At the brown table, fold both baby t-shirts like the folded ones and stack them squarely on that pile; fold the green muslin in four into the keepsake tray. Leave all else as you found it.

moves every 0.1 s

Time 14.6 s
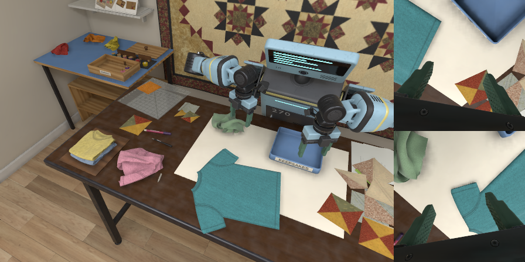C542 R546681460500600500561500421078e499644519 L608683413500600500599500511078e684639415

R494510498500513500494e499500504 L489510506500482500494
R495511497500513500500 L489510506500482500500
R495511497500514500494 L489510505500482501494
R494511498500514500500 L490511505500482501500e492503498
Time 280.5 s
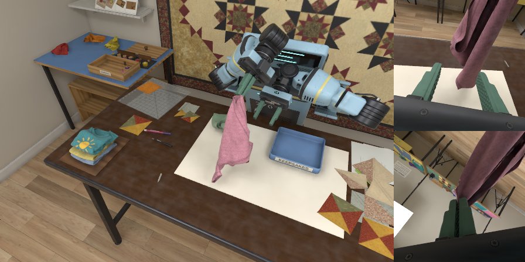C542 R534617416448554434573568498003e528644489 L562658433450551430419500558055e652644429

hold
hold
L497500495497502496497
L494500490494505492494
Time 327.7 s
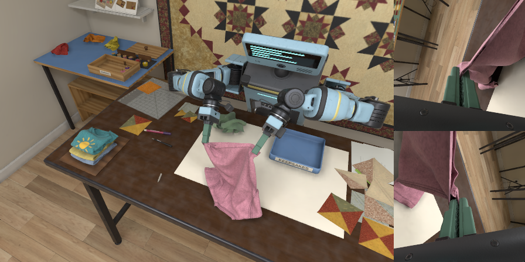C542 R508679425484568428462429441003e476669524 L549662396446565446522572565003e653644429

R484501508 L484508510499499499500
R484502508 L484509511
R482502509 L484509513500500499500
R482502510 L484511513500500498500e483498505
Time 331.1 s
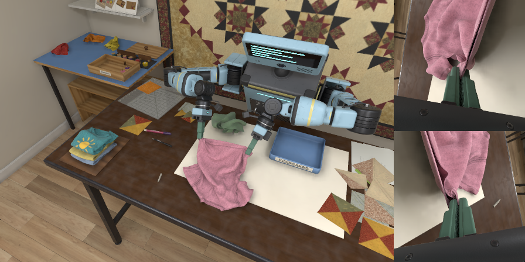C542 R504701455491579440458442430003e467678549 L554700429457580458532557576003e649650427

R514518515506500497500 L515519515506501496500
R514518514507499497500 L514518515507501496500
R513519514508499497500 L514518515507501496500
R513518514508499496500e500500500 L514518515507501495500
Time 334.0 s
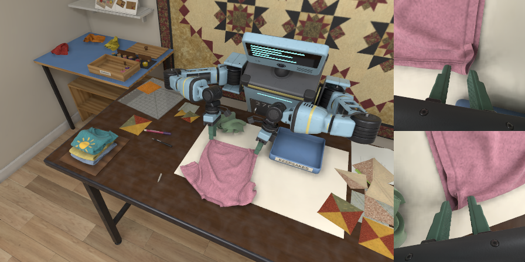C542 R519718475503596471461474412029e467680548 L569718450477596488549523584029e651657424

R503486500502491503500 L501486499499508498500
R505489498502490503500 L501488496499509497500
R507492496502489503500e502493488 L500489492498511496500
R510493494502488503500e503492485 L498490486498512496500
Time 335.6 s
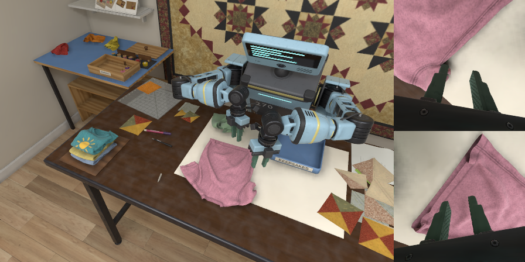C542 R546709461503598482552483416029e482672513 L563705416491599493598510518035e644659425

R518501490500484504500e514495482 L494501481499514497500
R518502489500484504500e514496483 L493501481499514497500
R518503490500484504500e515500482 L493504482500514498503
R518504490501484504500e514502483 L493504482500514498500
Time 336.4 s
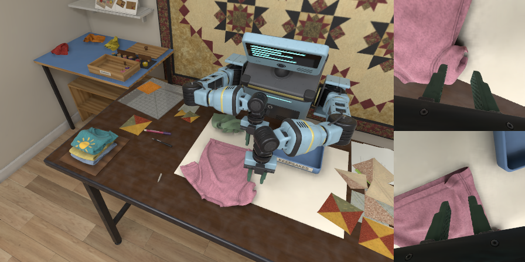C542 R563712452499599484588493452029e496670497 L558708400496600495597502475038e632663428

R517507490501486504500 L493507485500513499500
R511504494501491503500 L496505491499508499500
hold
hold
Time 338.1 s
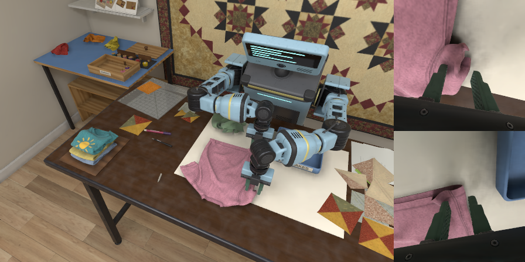C542 R568722453496599485593498464029e501674493 L557720397497600495592500462038e630669427

R501514505500501501500 L502517503
R501511504 L502513503
R501507503501500501500 L501507501
L501504501501501500500
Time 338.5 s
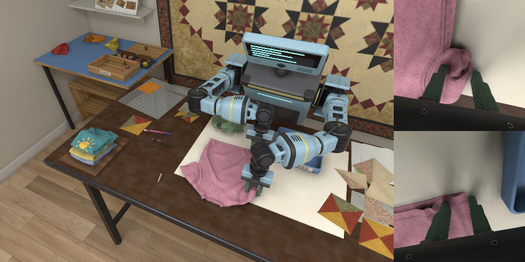C542 R569725454494599485593500463029e501676493 L557724398497600494592501461038e631671426

hold
L500504500
hold
R500502500500500500497 L500504500500500499495
hold
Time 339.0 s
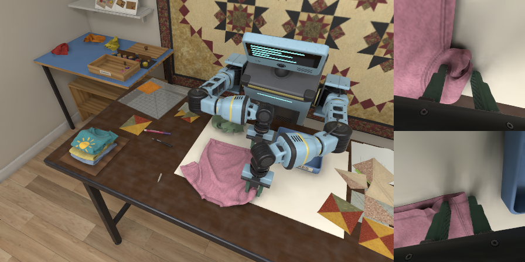C542 R569725454494599485593500463027e501676493 L557724398496600495592501460033e632671426

R499502500500500500496 L499504501500500499495
hold
R499502500500500499497 L499504500500500499494
L498504501
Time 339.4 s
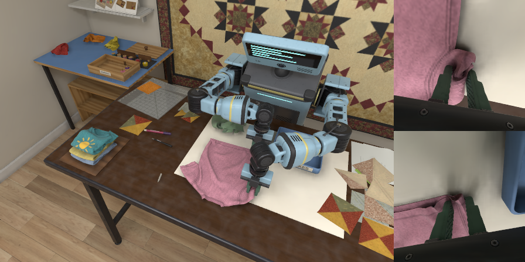C542 R568725454494599485593500463020e501676493 L557724398496600495592501460022e631671426

R499503500500500500496 L499504501500500499496
R498503500 L499504501
R498502500500500500497 L499504500500500499494
L498504500
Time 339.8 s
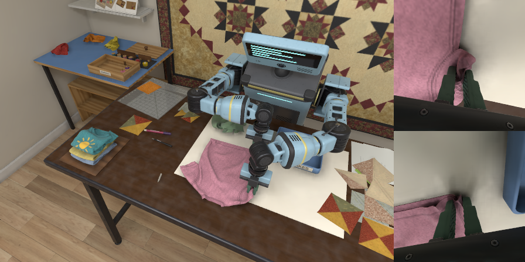C542 R568725455494599485593500463013e501676493 L556724399497600495592501460013e630671427

R499503500501500500494 L498504500500500500494
R498503501501500500494 L497504501500500500494
R497503501 L497504501
hold
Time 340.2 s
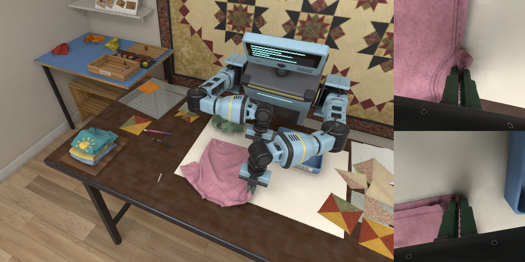C542 R567725455494599485593500463005e500676494 L555724399497600494592501461005e629671427

L498504501
hold
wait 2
R499501500500500500500 L499501501
R499499500 L499498501
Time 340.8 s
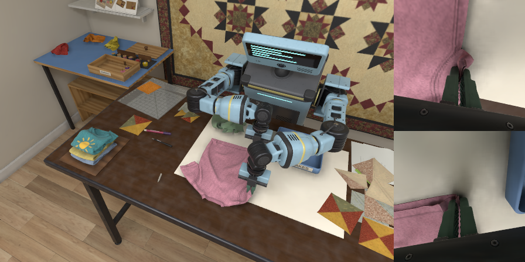C542 R567725455494599485593500463005e500676494 L555724399497600494592501461005e629671427

R499498500 L498495501
R499497501499500499500 L498491501
R499495501 L497490501500500501500
R499495501 L496489501
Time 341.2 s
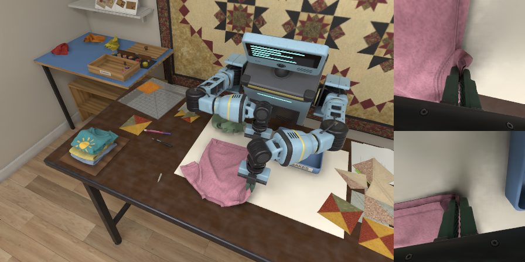C542 R567724455495599484593498463005e499676495 L554721400496600495592501461005e628670428

R499495500499500499500 L496489501499500501500
R498494501 L495490502
R497493502499500499500 L493489503500500501500
R497493502499500499500 L491488504500500501500
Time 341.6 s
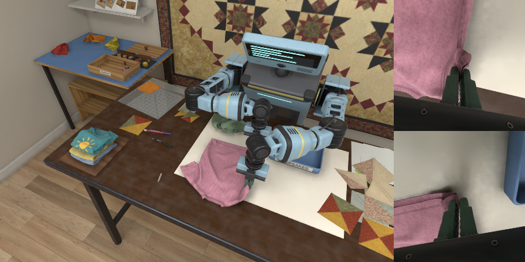C542 R566721456497598483593497463005e498675496 L552716400495600494592502461005e626668429

R495493502499500499500 L488488505500500501500
R493493502499500498500 L485488507499500502500
R492494503 L482489508499500502500
R493496503499499498500 L482491508500500502500
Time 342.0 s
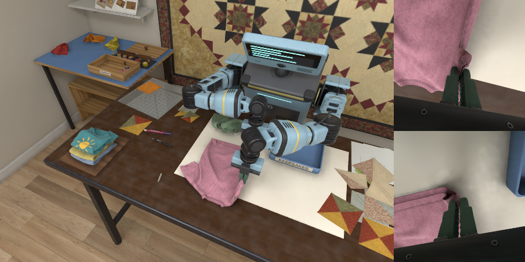C542 R563718457499598482593494463005e495674499 L545711403493599493592504461005e621665432

R493498503499499498500 L483496508500500502500
R493499503499500498500 L484500507499500502500
R493500503499500497500 L484503507
R493501503499500497500 L484504507499500501500
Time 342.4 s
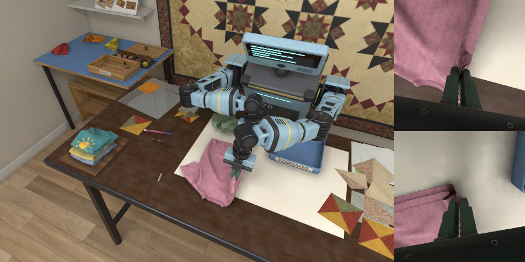C542 R560717458503598480593490464005e490675502 L538710406490599492592506461005e615665436

R492502503499500498500 L485506506499500502500
R493503503499500498500 L487506506
R495503502499500498500 L489507505500500501500
R495502502 L490507505500500502500
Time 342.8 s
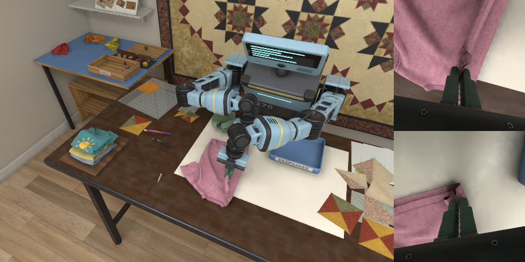C542 R557718459506597478592486464005e487677506 L532712408488599491592507460005e610667440

R495503502500500499500 L491508503499500502500
R496503501500500498500 L492508503
R496503501 L493508504500500501500
R496504502 L494508503500500502500
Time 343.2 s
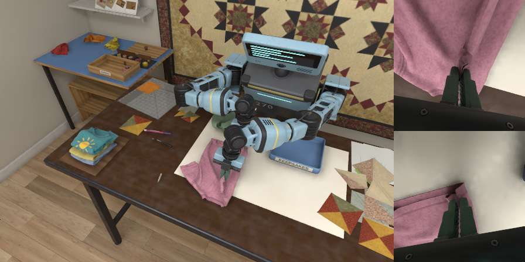C542 R555719460508597478592485464005e485679509 L528716410486599491591509460005e608669441

R497504501499499500500 L496508502
R498503501 L497507501
R499501501500500499500 L497504501
hold
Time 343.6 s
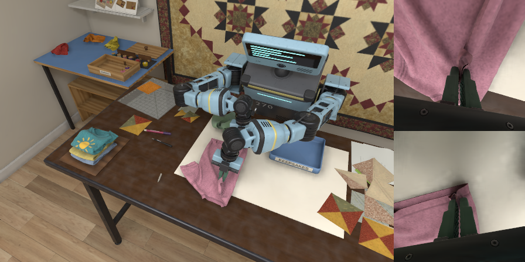C542 R554721460509597478592484465005e483680510 L526719410485598490591510460005e607671441

R500500500 L500500500
hold
hold
R503502499501500502500 L503503499
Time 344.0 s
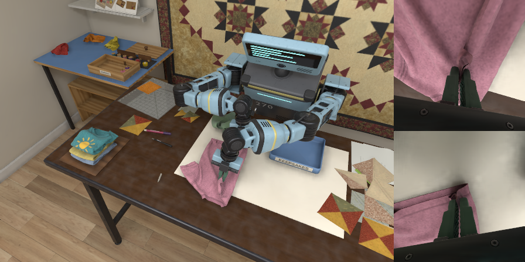C542 R554721460509597478592483465005e483680510 L526719410485598490591510460005e607671441

R505504498503500503500 L506506498500500501505
R504503498503500503500 L506505497
R502501499501501502511 L502502498500500502507
R499500501e502494499 L499500501500500503500
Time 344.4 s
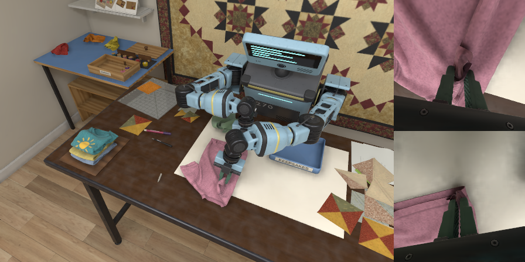C542 R556722460505598481593488464009e486679507 L528721410483598490591512460017e611672438

R499500501501500501511e500494500 L499499501500500504505
R499500501e500498500 L499499501500500505500
R498500501501500501500 L498500502500500506500
R494500502501500502500 L491499504500501507500
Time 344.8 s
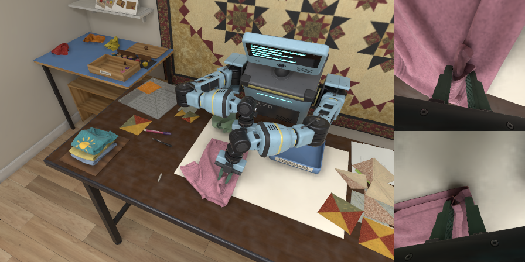C542 R555722460504598482593490464020e486678507 L528720410476597490590518460022e615672435

R490500504501500502500 L484499507499501507500
R485500506501500502500 L479499510499500508500
R483500507501500503500 L477499511499500508500e493499505
R483500507502500503500 L479499509499500507500
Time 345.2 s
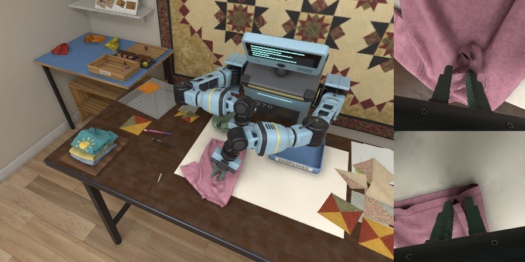C542 R549722462500599483593494464020e484677510 L519720414465593488587528459022e613672436

R483499507 L484498507500500506500
R484496507 L491495504
R486491506500501500503 L498490502500500501503
R488483506500502500500 L502482502
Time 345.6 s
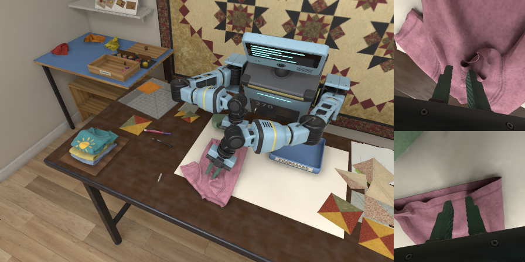C542 R542720465498599484593496463022e480676516 L514718416460591488585532459022e612672437

R488478506500502500503 L503476502500500500504
R487477507500502500500 L504476503
R486478507500503500500 L506478503
R483481508501504499500 L513482502499500498500
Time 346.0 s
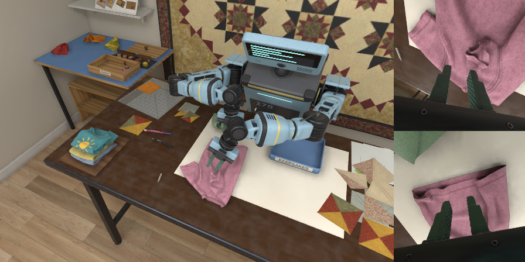C542 R536710468498599484591495460025e477672521 L516707417460591488585532459026e613666437

R480483508501505499504 L521484501499500496503
R478485509501506499500 L529486501500500494500
R477486509501507499500 L534487501500500493500
R478488507502508499500e494493518 L538489501500499492500
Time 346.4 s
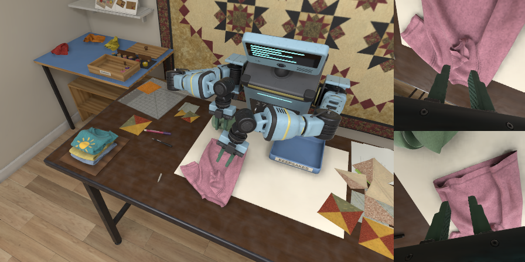C542 R527703471498599486587494451029e473670529 L528701418467594487588525459029e622661433

R482490504502508499500 L540492502500499492500
R487493500501508499500 L539495503501500493500
R490496495501508499500 L536498505501500493500
R490497489502508499500 L534500507501500494500
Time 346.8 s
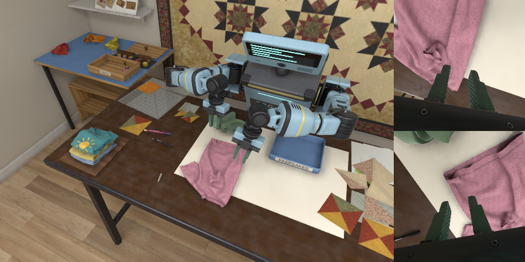C542 R520700471499599488580494441029e472668533 L545698420477597488590516460029e633657429

R488498484502508499500 L535500509501499494500
R487498478502508499500 L536499511501499494500
R486498474502509499500e507491487 L536500513502499494500
R484498471502509499500e508487487 L536500515502499494500e526495496
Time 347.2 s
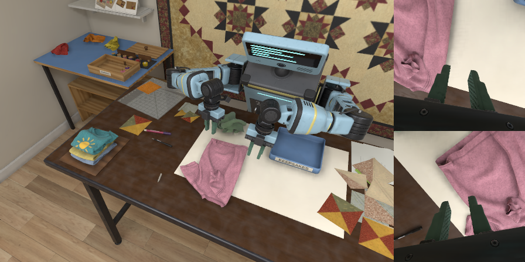C542 R515699462499600492572495431029e474667528 L560698426485598490592509461029e644655426

R484498472501509499500e508492485 L534500515502499495500e523492498
R490499482e505497490 L521499510501500497500e514495499
L507501503
hold
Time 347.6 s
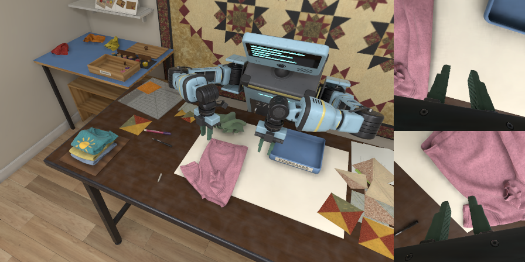C542 R510699454500600493566495425029e477665524 L570698430490599491592506462029e651653425

hold
R500500500 L500500500
hold
B500498500
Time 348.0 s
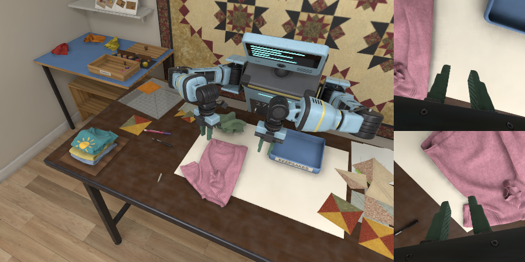C542 R510699454499600493566495425029e477665524 L570698430490599491592506462029e651653425

B501493500
B502487500
B503480500
B503474500
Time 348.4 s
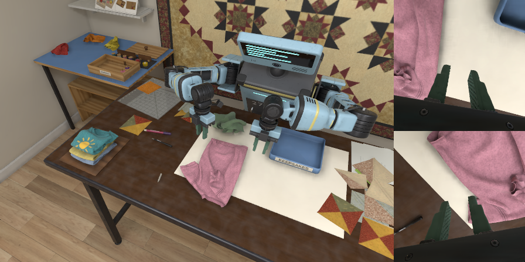C542 R504699456499600493566495425029e472665526 L564698432490599492592506462029e646653427

B504470500
B504468500
B504467500
B504468500
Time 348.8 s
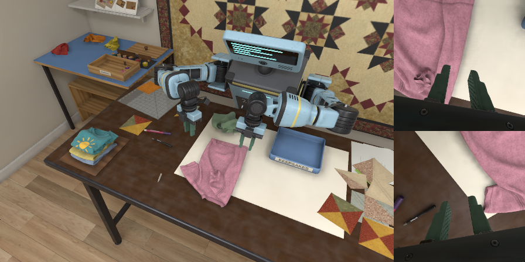C542 R490699461499600493566495425029e459665530 L550698437490599491592506462029e632653432

B504470500
B504474500
B503479500
B502485500
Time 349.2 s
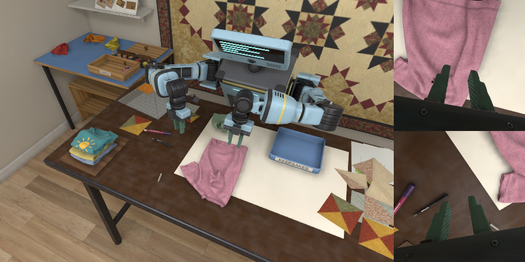C542 R480699465500600493566495425029e447665534 L539698441490599491592506462029e621653436

B501492500
hold
hold
hold
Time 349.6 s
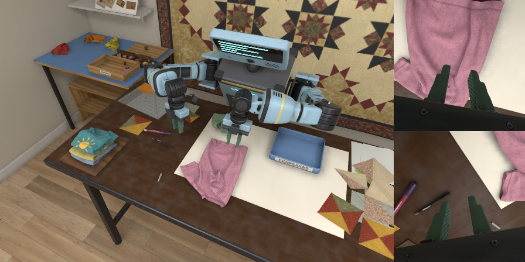C542 R479699465499600493566495425029e445665535 L539698441490599491592506462029e619653437

hold
hold
R502500493500502500500 L497500508
R505500485501504500500 L494501517
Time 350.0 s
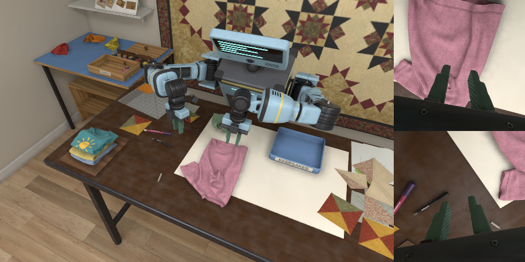C542 R480699463499600493565495424029e446664534 L537698444490599491592506462029e619653437

R506502479501506499500 L491502523
R506503477501507499500 L490503526
R507504476501507500500 L489505528
R509505475501507500500 L488506529
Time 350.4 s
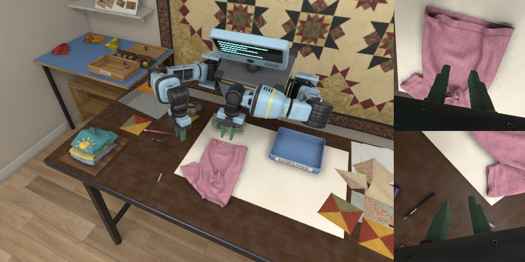C542 R483700453500600495556496417029e452664525 L532700455490599491592506462029e612652438

R510506475501507499500 L486508529
R510508475501506500500 L485510527
R509510477501506500500 L485512525
R509513479500505500500 L486513523e479499509
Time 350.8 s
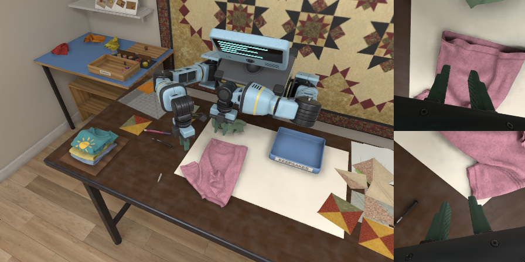C542 R487704442500600498548498412029e460665515 L526705467490599491592506462029e602653441

R508515481500504500500 L487515521499500499500
R508516483500504500500 L488517518
R507515486500503500500 L490517514
R506513489500502500500 L492515512500500500500
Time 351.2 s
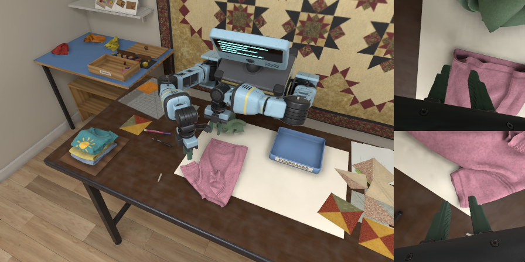C542 R491711436500600498544498410029e465668509 L520712474491599490592504462029e594654445

R503507494 L495508507
hold
L500500500
hold
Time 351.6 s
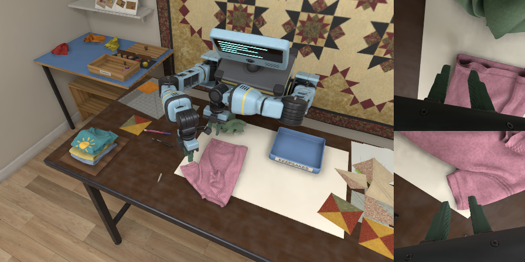C542 R491712435500600498543498410029e467668508 L519713475491599490592504462029e592655445

hold
hold
R499506500 L499504500
R498512500500499500500 L499509499499501499500
R496516499 L498513499
